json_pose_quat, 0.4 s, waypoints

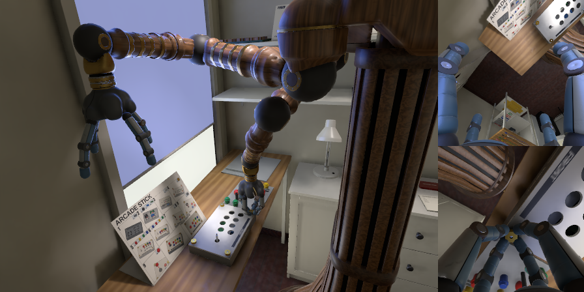R 367 -58 918, 0 0 -100, 98 -17 0, 19, tips 0 -18 179, 20 -1 179, 1 20 178, -19 0 178. L 526 488 1449, 0 0 -100, 0 -100 0, 195, tips 0 110 179, 110 0 179, 0 -110 179, -110 0 179. Base. Camera -27 913 1722, 45 -80 -39, -88 -47 -7
{"right": {"position": [0.367, -0.058, 0.918], "rotation": [0.001, -0.766, -0.643, -0.001], "gripper": 0.019, "thumb": [0.000, -0.018, 0.179], "index": [0.020, -0.001, 0.179], "middle": [0.001, 0.020, 0.178], "ring": [-0.019, 0.000, 0.178]}, "left": {"position": [0.526, 0.488, 1.449], "rotation": [0.000, 1.000, 0.000, -0.001], "gripper": 0.195, "thumb": [0.000, 0.110, 0.179], "index": [0.110, 0.000, 0.179], "middle": [0.000, -0.110, 0.179], "ring": [-0.110, 0.000, 0.179]}, "base": [0.000, 0.000, 0.000]}

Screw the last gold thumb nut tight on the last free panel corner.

{"right": {"position": [0.368, -0.058, 0.919], "rotation": [-0.002, -0.949, -0.315, 0.001], "gripper": 0.005, "thumb": [0.000, -0.010, 0.175], "index": [0.008, 0.002, 0.173], "middle": [-0.001, 0.009, 0.172], "ring": [-0.010, -0.002, 0.173]}, "left": {"position": [0.525, 0.488, 1.450], "rotation": [-0.001, 1.000, 0.000, 0.000]}}
